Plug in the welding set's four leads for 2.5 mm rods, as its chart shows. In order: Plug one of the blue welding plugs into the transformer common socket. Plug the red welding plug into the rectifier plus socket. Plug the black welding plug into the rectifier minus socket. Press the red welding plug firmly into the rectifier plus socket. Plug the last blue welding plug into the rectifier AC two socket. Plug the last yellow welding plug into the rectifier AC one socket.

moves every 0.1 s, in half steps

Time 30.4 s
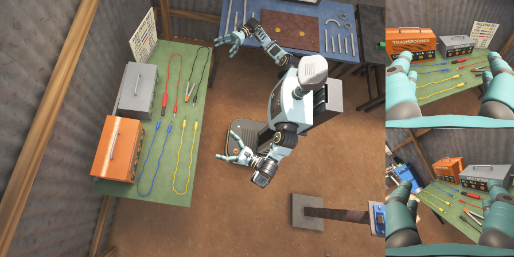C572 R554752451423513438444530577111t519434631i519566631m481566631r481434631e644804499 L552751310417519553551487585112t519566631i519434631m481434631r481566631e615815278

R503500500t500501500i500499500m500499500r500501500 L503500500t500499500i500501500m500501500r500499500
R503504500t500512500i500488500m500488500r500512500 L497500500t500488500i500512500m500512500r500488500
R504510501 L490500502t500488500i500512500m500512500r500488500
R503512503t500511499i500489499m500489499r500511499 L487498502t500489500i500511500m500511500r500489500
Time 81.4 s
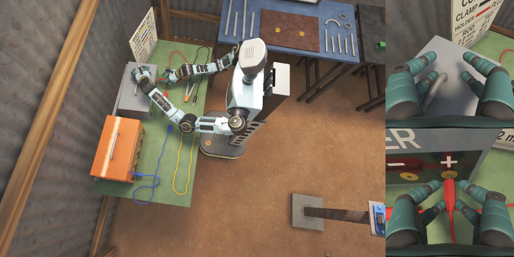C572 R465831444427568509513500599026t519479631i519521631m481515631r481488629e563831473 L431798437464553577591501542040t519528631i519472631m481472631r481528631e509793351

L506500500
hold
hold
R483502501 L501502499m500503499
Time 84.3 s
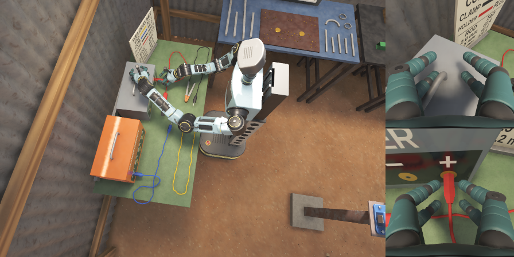C572 R462831444427567509513500599026t519479631i519521631m481524631r481477629e561830473 L428799437465553577591501541040t519528631i519472631m481474631r481528631e508791351

L510496504m500513497
Rr500500501
Lm500513497
hold
Lm500513497
hold
Lm500512497
hold
R506496500
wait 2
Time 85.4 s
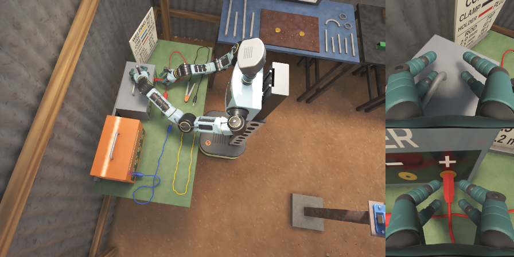C572 R462831444427567509513500599026t519479631i519521631m481523631r481477631e561830473 L428798437465553577591501541040t519528631i519472631m481472631r481528631e508791351

hold
R501496501500500503500m500499500r500501500 Lm500513498
R500496500500498506500
R499494499502496513500m500499500
R499494499502494518500
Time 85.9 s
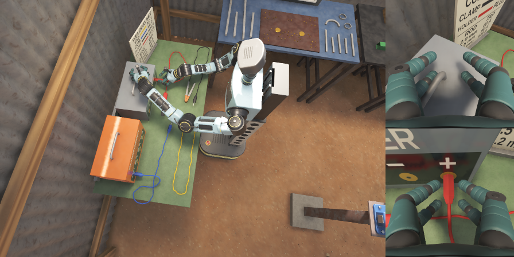C572 R462831444425566509512500599026t519479631i519521631m481522631r481478631e562830474 L428798437465553577591501541040t519528631i519472631m481471631r481528631e508790351

R500496500501494523500 Lm500514497
R501496499501494523500
R503498500502494515500
hold
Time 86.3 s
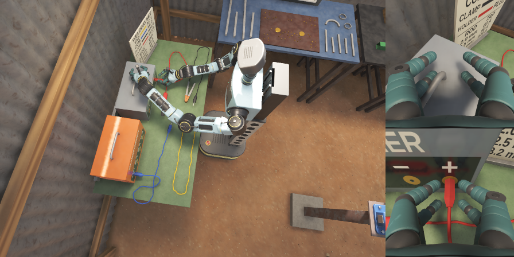C572 R461830444417555507508500600026t519479631i519521631m481522631r481478631e567832476 L428798437465553577591501541040t519528631i519472631m481471632r481528631e508790351

Lm500515496
hold
hold
Rm500483498r500516498
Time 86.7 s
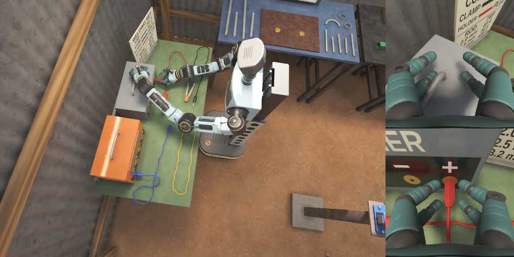C572 R461830444416555506507500600026t519479631i519521631m481521631r481479631e567832477 L428798437465553577591501541040t519528631i519472631m481471631r481528631e508790351

Rm500476490r500524490 Lm500516496
Rm500476490r500524490
Rm500477488r500523488
Rm500477488r500523488
Lm500517496
Rm500478488
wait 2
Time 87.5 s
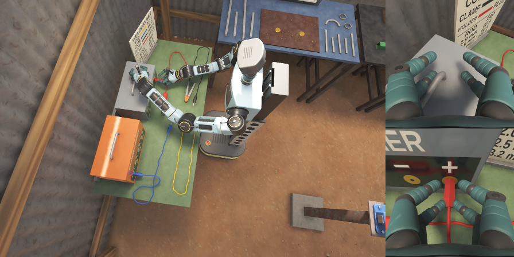C572 R461830444416555506507500600026t519479631i519521631m481511629r481487629e567832476 L428798437465553577591501541040t519528631i519472631m481471631r481528631e508790351

R501496501 L508498500
R495496503 L507500498m500518495
R488496505 L513502498
R482496505 L521502497
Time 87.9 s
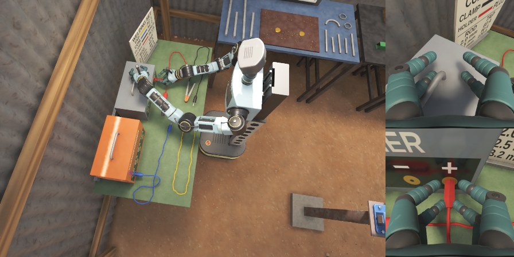C572 R460830444417555506507500600026t519479631i519521631m481511629r481487629e567831476 L428798437465552578591501540040t519528631i519472631m481468631r481528631e508790352

R478498507 L524504497m500519495
R476498506 L522504496m500523495
R479498505 L521504495m500529494
L517504493m500534493
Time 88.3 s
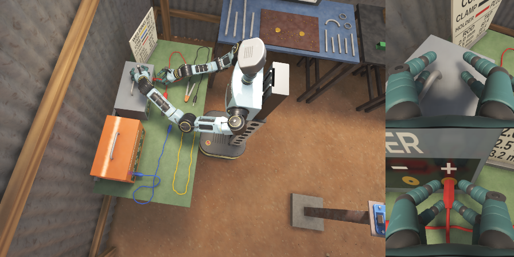C572 R458831445417556506507500600026t519479631i519521631m481510628r481486629e565831476 L429798438466552578592503538040t519528631i519472631m481457632r481528631e508791351

R493496502 L511502494m500538492
R504496501 L504502496m500541490
R517496499e507502507 L496498496m500543489
R527494497e512502508 L489496498m500542487
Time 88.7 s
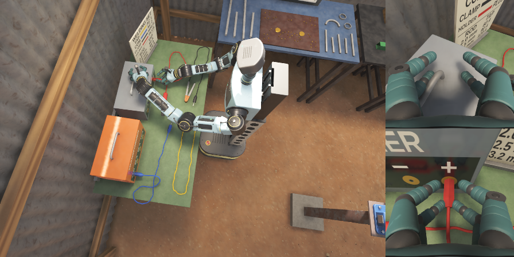C572 R458830445417555506507500600026t519479631i519521631m481510629r481486629e566831476 L427799437466552578592502538040t519528631i519472631m481466632r481528631e508789352

Re509502505 L496496499m500538487
R520494499 Lm500531487
Lm500527489
Lm500526489
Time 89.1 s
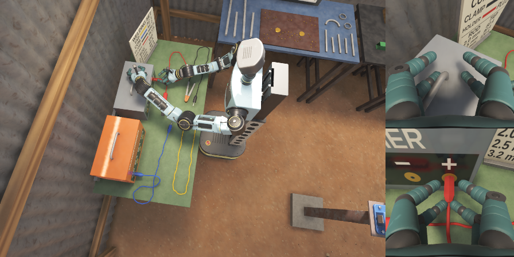C572 R460830444416554506507500600026t519479631i519521631m481508628r481489629e567832477 L424799437465553578591501540040t519528631i519472631m481478630r481528631e507788354

Rm500481489 Lm500524490
Rm500501499r500500499 Lm500523491
Rm500518504r500487503 Lm500522492
Rm500521504r500486502 L514496502m500521492
R508498500m500515503r500487502 Lm500521493
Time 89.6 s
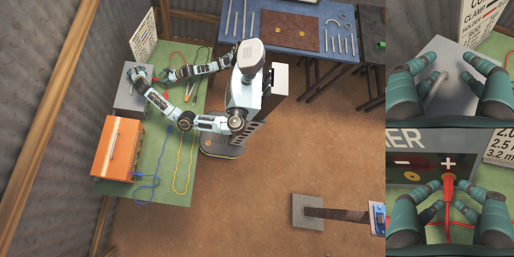C572 R461830445416554506507500600026t519479631i519521631m481519631r481480631e568832477 L424799437465553577591501541040t519528631i519472631m481477630r481528631e507788354

R508496500m500504500r500497500 L514498502m500520493
R514482499m500498500r500502500 L514500502m500519493
R521464497m500497500 L514502502m500519493
R538450491500492497500 L516504501m500519494
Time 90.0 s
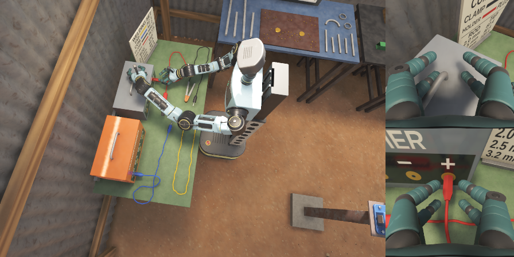C572 R463828445416555506507500600026t519479631i519521631m481523631r481477631e568832477 L425799437465553577591501541040t519528631i519472631m481475630r481528631e507788354

R552446484500482494500e497492519 L516504501m500519494
R558450480500470494500e499490531 L518504500m500519494
R555456477500462494500e502488537 L520504499m500519494
R550468475500458494500 L520504499
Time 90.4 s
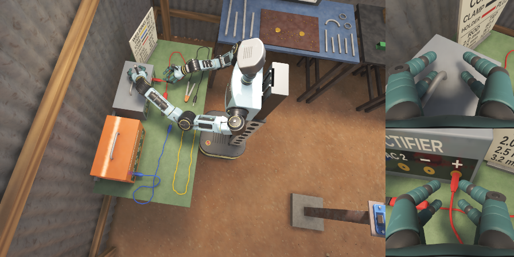C572 R470820442418557496495500600026t519479631i519521631m481522631r481478631e568830482 L425799437465553577591502540040t519528631i519472631m481472631r481528631e508788354

R542476474501456496500 L520504499m500522494
R540486474503456497500 L521504497
R538492472501456499500 L521504497
R537496474500456497500 L522504496m500527494
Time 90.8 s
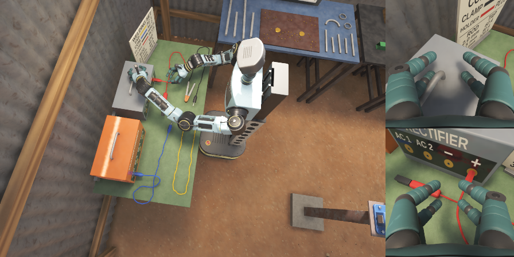C572 R478817436424559473466500594026t519479631i519521631m481522631r481478631e570828488 L426799438465553578592503539040t519528631i519472631m481467631r481528631e508789353

R537500474500456497500 L524504497m500528493
R538504475501456499500 L525504496m500530492
R540508474500458500500 Lm500532492
R542512474500458500500 L524504494m500533491
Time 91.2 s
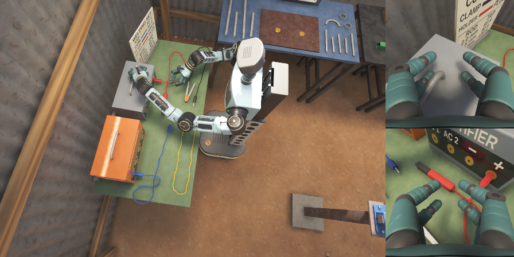C572 R484818431435560454442500581026t519479631i519521631m481522631r481478631e573826493 L427799438466553578592503539040t519528631i519472631m481466632r481528631e508790352

R547514472500456500500 L524504494m500534490
R552518472500456500500 L524504494m500535490
R558522471500456500500 L524504494m500536489
R566528471500456500500 L524504494
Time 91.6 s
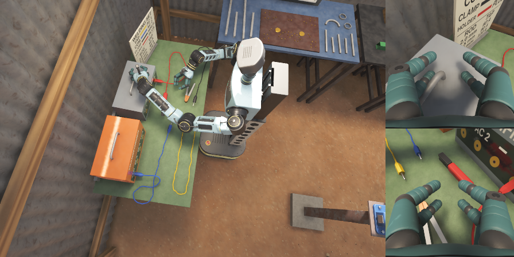C572 R493821426450561438422500563026t519479631i519521631m481522631r481478631e577824498 L428799437466553578592503539040t519528631i519472631m481467632r481528631e508791351

R573532469501456499500 L525504496m500536488
R583536467501456499500 Lm500536487
R590538468501458499500 L525504496m500537487
R589534473501464501500 L525504496
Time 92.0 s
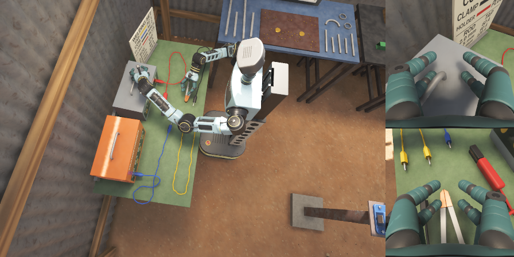C572 R506828420469561427408500540026t519479631i519521631m481522631r481478631e583823501 L429799437466553578592503539040t519528631i519472631m481469631r481528631e508791351

R582528477503470500500 L525504496m500536487
R567516485 L525504496
R551504492504490498500 L525504496m500536486
R531498496
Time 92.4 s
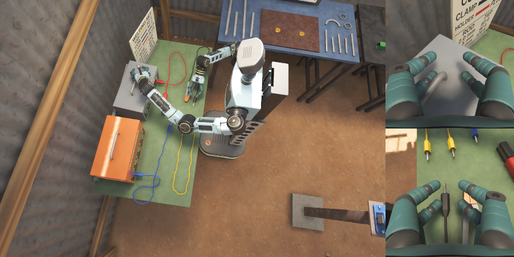C572 R518832418478562425404500527026t519479631i519521631m481522631r481478631e589821504 L430799437465552578592503539040t519528631i519472631m481471631r481528631e508792350

hold
Lm500535486
hold
hold
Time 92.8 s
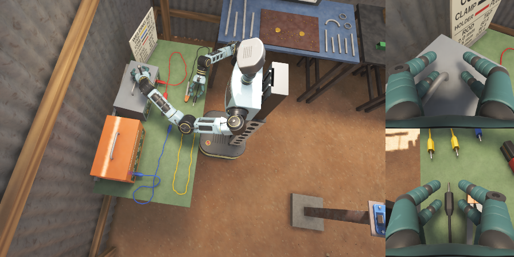C572 R520832417479563425404500526026t519479631i519521631m481522631r481478631e589820504 L430799437465553578592502539040t519528631i519472631m481475630r481528631e509793350

Lm500531487
Lm500529488
Lm500528489
R505498497 Lm500527489
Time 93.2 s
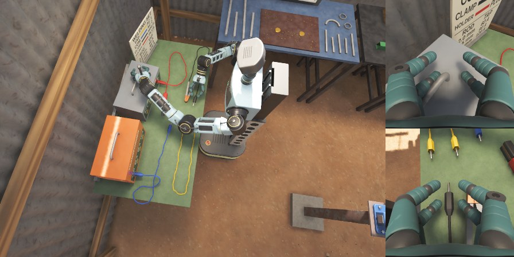C572 R520832417479563425404500526026t519479631i519521631m481522631r481478631e589820504 L430799437465553578592502540040t519528631i519472631m481477630r481528631e509793350

Lm500526490
hold
Lm500525491
Lm500524491
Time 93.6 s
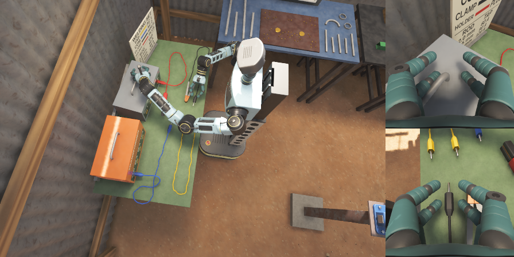C572 R520832417479563425404500526026t519479631i519521631m481522631r481478631e589820504 L430799437465553578592502539040t519528631i519472631m481476630r481528631e509793350

Lm500524492
Lm500524492
Lm500524492
L515504495503494494500m500524492
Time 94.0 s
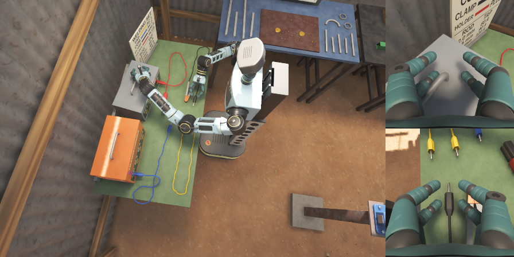C572 R520832417479563425404500526026t519479631i519521631m481522631r481478631e589820504 L430799437465553578592502539040t519528631i519472631m481474631r481528631e508793350

L511502491503496494500
L508500483502498491500m500524492
L506500476502500491500
L506500476m500523492
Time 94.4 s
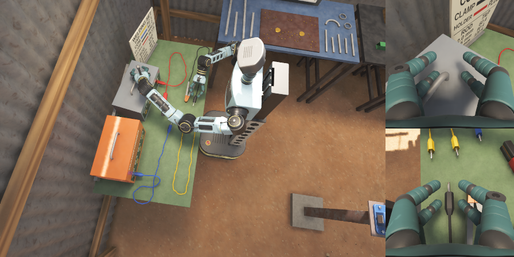C572 R520832418479563425404500526026t519479631i519521631m481522631r481478631e589820504 L430799437469553579593500537040t519528631i519472631m481475631r481528631e508791350

Lm500521492
Lm500519493
L512502484500494497500
Lm500518493
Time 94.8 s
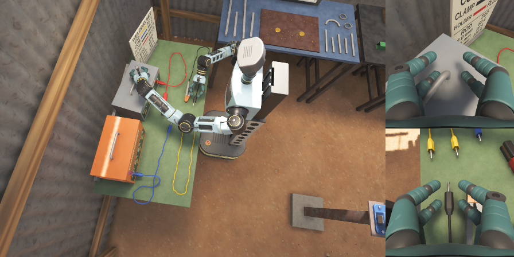C572 R520832418479563425404500526026t519479631i519521631m481522631r481478631e589821504 L429799436470552580593499536040t519528631i519472631m481476631r481528631e508791350

Lm500517493
Lm500517494
Lm500516494
R504502496 Lm500516494
R505516494500498500500 Lm500515494
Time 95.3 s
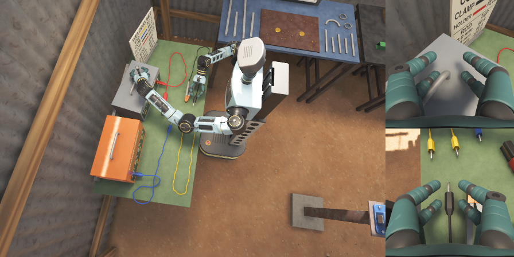C572 R520832418479563425404500526026t519479631i519521631m481522631r481478631e589821504 L430799436470553580593499536040t519528631i519472631m481475631r481528631e508791350

R505532494 Lm500514494
R507542495
R507544495 Lm500514495
R505538497 Lm500513495
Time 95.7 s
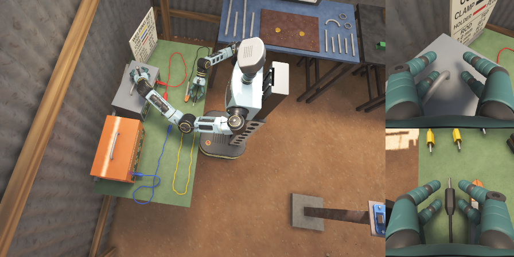C572 R520839417480562424403500525026t519479631i519521631m481522631r481478631e591821503 L430799436470553580593499536040t519528631i519472631m481475631r481528631e508791350

R504530496
R504516496 Lm500513496
Lm500512496
hold
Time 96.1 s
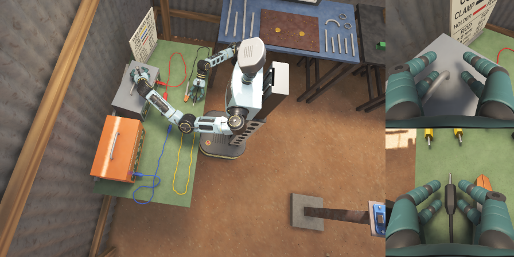C572 R521842417480563425403500526026t519479631i519521631m481521631r481478631e593821503 L430799435470553580593499536040t519528631i519472631m481474630r481528631e508791350

R503500497
Lm500512497
Rm500501500
Lm500511497
R503498494
hold
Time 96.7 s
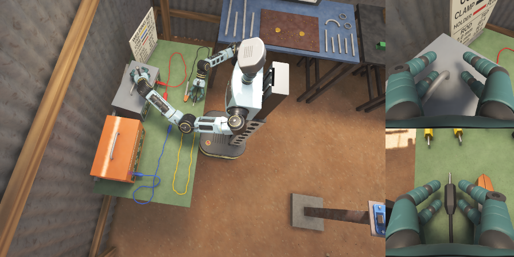C572 R521843417480563425403500526026t519479631i519521631m481522631r481478631e593821503 L430799435470553579593499536040t519528631i519472631m481473631r481528631e508791350

Lm500511497
hold
L508500488
Lm500510497
hold
Rm500483498r500517498
Rm500476490r500524490 Lm500510498
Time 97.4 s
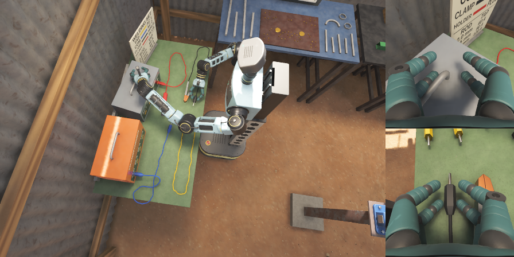C572 R520843417480563425403500526026t519479631i519521631m481517631r481483631e593821503 L430799435470553579593499536040t519528631i519472631m481473631r481528631e508791350

Rm500476490r500524490
Rm500476489r500524489
Rm500477489r500523489
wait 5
R503488484500498500500
R501472472
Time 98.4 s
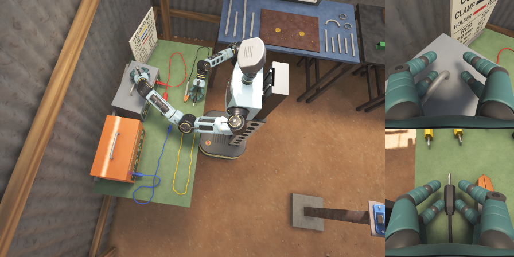C572 R521842416480563425403500525026t519479631i519521631m481516631r481484631e592821502 L430799435470553579593499536040t519528631i519472631m481472631r481528631e508791350

R495450455499500501500 Lm500511497
R486436450499506501500
R464432459499516501500
R442436480503528500500
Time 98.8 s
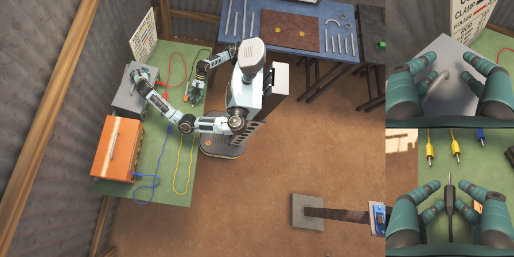C572 R517832409478562425404500529026t519479631i519521631m481516631r481484631e584826497 L430799435470553579593499537040t519528631i519472631m481472631r481528631e508791350

R432454501503536500500
R433472515504542498500
R440486522504542498500
R445494523503544500500
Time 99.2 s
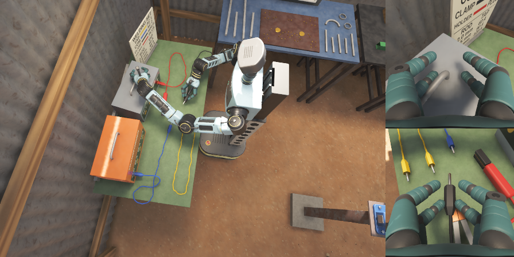C572 R504826411462564434414501550026t519479631i519521631m481516631r481484631e576828492 L430799435469553579593499537040t519528631i519472631m481472631r481528631e508791350

R450498520503544500500
R457500515503544500500
R462500509503542500500
R463500505501542501500
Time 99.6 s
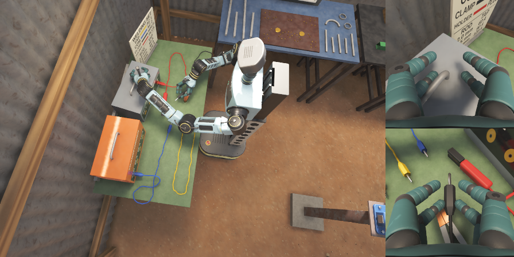C572 R495826415446565447430500571026t519479631i519521631m481516631r481484631e574830487 L430799435469553579593499537040t519528631i519472631m481472631r481528631e508791350

R466502502501544501500
R470502497500544500500
R474500496500544500500
R476500494501544501500
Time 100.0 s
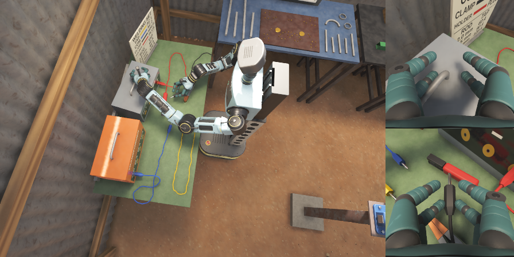C572 R488827416434565463452501588026t519479631i519521631m481516631r481484631e573833478 L430799435469553579593499537040t519528631i519472631m481472631r481528631e508791350

R477502493501544501500
R477500490500542503500
R478500488500542503500
R479502487501542501500e479502446
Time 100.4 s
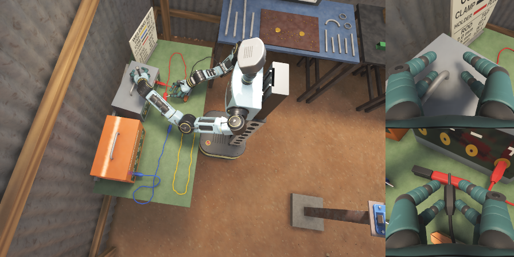C572 R483827416427565479473501596026t519479631i519521631m481516631r481484631e570834468 L430799435469553579593499537040t519528631i519472631m481472631r481528631e508791350

R481502485501544501500e477498445
R482502487501544501500
R481502488500542503500
R482504487500540500500
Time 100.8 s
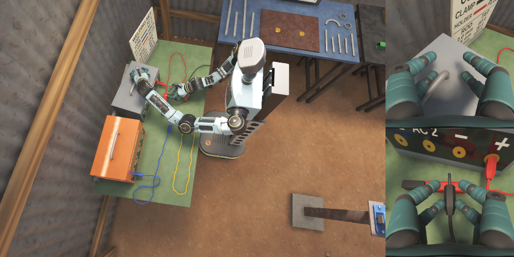C572 R478828414424565503504500600026t519479631i519521631m481516631r481485631e567834458 L430799435469553579593499537040t519528631i519472631m481472631r481528631e508791350

R484504488500536500500
R485504489500532500500
R488506495500524500500e476488476
R491508498500516497500e474490493 Lm500512497
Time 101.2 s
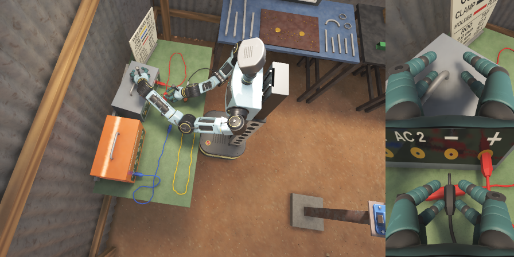C572 R475829413426565518524500597026t519479631i519521631m481516631r481484631e563832450 L430799435469553579593499537040t519528631i519472631m481472631r481528631e508791350

R494504500
R500500500500504500500
hold
hold
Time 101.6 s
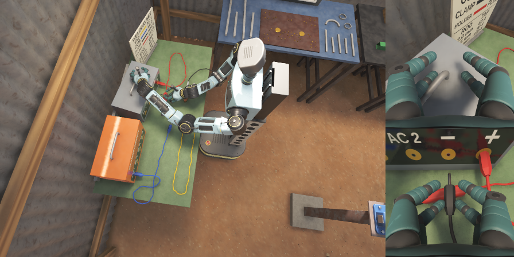C572 R474830414427566521528500596026t519479631i519521631m481516631r481485631e561831450 L430799435469553579593499537040t519528631i519472631m481472631r481528631e508791350

hold
hold
R486498501
R469496504e471488506
R459496506501502501500e464484508
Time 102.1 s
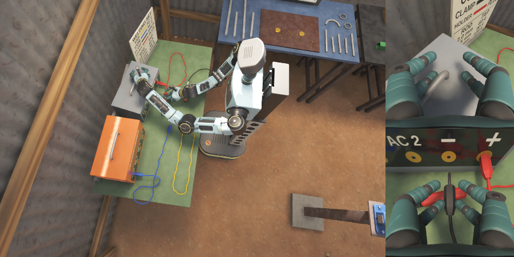C572 R472830414427565521528500596026t519479631i519521631m481516631r481485631e559830450 L430799435469553579593499537040t519528631i519472631m481471631r481528631e508791350

R461496508
R466496507
R472496507
R476496506 Lm500513497
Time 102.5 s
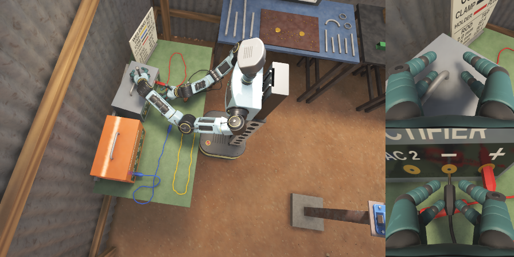C572 R464830416427565522529500596026t519479631i519521631m481516631r481485631e555828450 L430799435469553579593499537040t519528631i519472631m481472631r481528631e508791350

R476498506
R478498504
R479500505
R483500504
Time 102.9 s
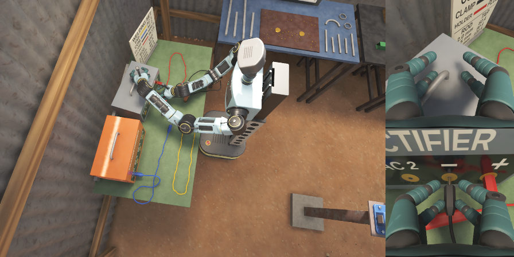C572 R460830417428565522529500596026t519479631i519521631m481515630r481486630e552827450 L430799435469553579593499537040t519528631i519472631m481471631r481528631e508791350

R483500504
hold
hold
R493502502500500503500 Lm500517496
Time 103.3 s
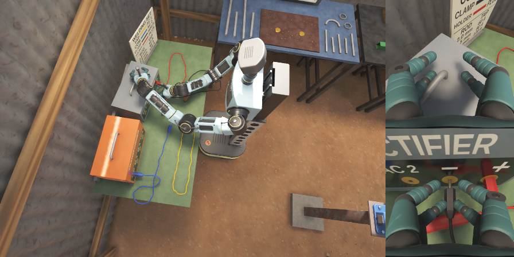C572 R458830417428566522529500596026t519479631i519521631m481513629r481488629e551826450 L430798435470553579593499536040t519528631i519472631m481469632r481528631e508791350

hold
Lm500518496
L510502492m500519495
Lm500520495
hold
Lm500521495
Lm500522494
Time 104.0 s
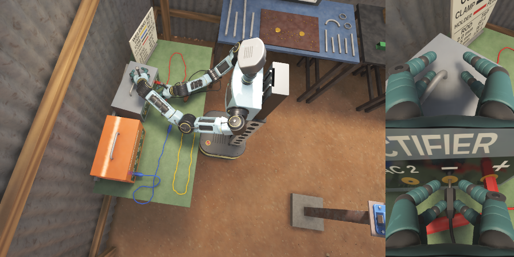C572 R458830418428566522529500596026t519479631i519521631m481513629r481488629e551826450 L429799435470553580593499536040t519528631i519472631m481468631r481528631e508791350

Lm500523494
Lm500524494
hold
Lm500525493
Lm500526493
Lm500527492
hold
Lm500528492
Lm500529491
hold
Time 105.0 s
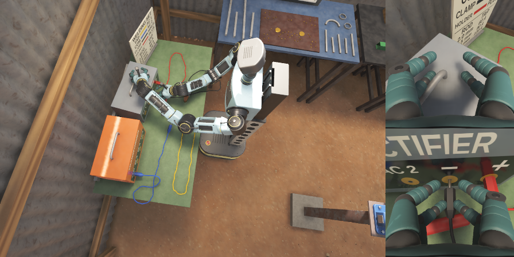C572 R457830417427565522529500596026t519479631i519521631m481513629r481488629e551826450 L429799434470553580594500535040t519528631i519472631m481468631r481528631e508791350

Lm500530491
Lm500531491
Lm500531490
Lm500532490
hold
Lm500533489
Lm500534489
hold
Lm500535488
hold
Lm500535488
Lm500535487
Lm500536487
hold
Lm500536487
Lm500536486
Lm500537486
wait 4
Lm500537485
hold
hold
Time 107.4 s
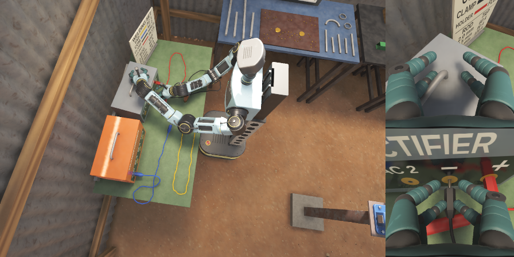C572 R457830417428565522529500596026t519479631i519521631m481513629r481488629e551826450 L428799434470553580594500535040t519528631i519472631m481471631r481528631e508791350

Lm500537485
hold
hold
Lm500537485
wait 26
R507500501
R517498499
R529498494
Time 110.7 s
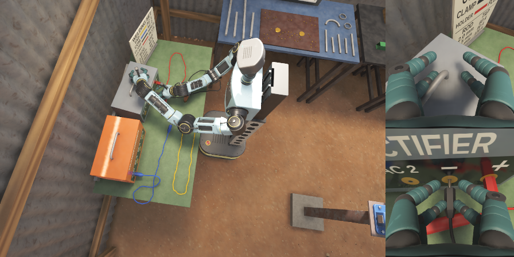C572 R458830417427565522529500596026t519479631i519521631m481513629r481488629e552826450 L428799434470553580594500535040t519528631i519472631m481474631r481528631e508791350

R543498491e513508506
R561496483500498500500 Lm500531486
R575494473500494500500 Lm500528487
R588496456502486504500 Lm500526488
